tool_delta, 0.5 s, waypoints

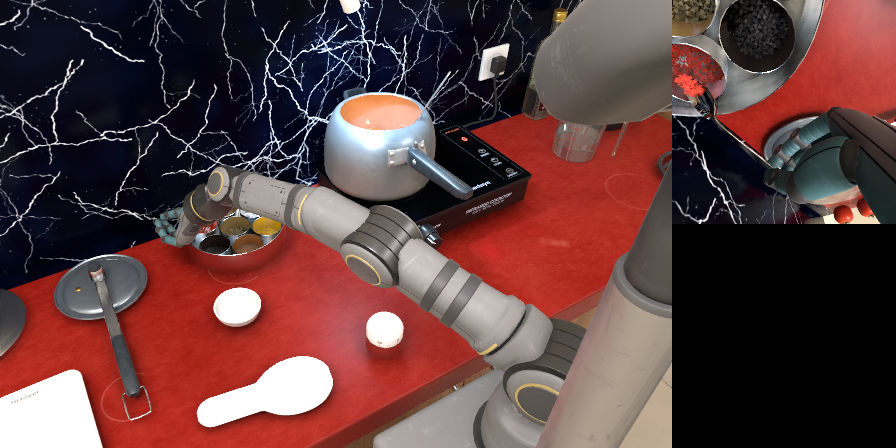R -327 698 830, -78 18 60, -15 88 -46, 0, tips 14 35 103, 18 46 105, 4 44 105. Camera 810, 0 65 76, 100 0 0

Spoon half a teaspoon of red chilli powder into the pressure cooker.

R513479504497497546501t501509497i499494497m500498498
